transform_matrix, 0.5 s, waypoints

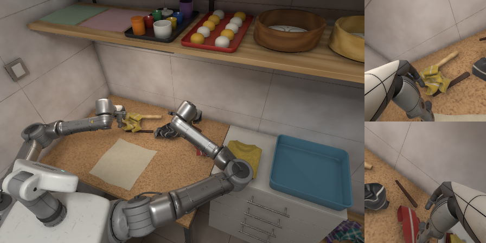R 629 -413 951, 0 0 -100, 93 -36 0, 19, tips 16 26 122, 17 75 124, 7 47 80, -11 43 72. L 679 -19 944, 0 0 -100, -100 1 0, 22, tips 15 -25 122, 17 -78 124, 7 -47 80, -11 -43 72. Base. Camera -218 -423 1806, 72 5 -69, 2 -100 -5
right matrix: 0.362 0.932 -0.003 0.629 0.932 -0.362 0.003 -0.413 0.001 -0.004 -1.000 0.951; gripper: 0.019; thumb: 0.016 0.026 0.122; index: 0.017 0.075 0.124; middle: 0.007 0.047 0.080; ring: -0.011 0.043 0.072
left matrix: -0.011 -1.000 -0.002 0.679 -1.000 0.011 0.004 -0.019 -0.004 0.002 -1.000 0.944; gripper: 0.022; thumb: 0.015 -0.025 0.122; index: 0.017 -0.078 0.124; middle: 0.007 -0.047 0.080; ring: -0.011 -0.043 0.072
base: 0.000 0.000 0.000

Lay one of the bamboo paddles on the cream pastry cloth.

right matrix: 0.537 0.844 0.004 0.700 0.844 -0.537 -0.002 -0.400 0.000 0.004 -1.000 0.922; gripper: 0.017; thumb: 0.016 0.028 0.122; index: 0.017 0.074 0.124; middle: 0.006 0.047 0.081; ring: -0.011 0.043 0.071
left matrix: -0.025 -1.000 0.006 0.696 -1.000 0.025 0.000 -0.064 0.000 -0.006 -1.000 0.920; gripper: 0.020; thumb: 0.016 -0.026 0.122; index: 0.017 -0.076 0.124; middle: 0.007 -0.047 0.081; ring: -0.011 -0.043 0.071
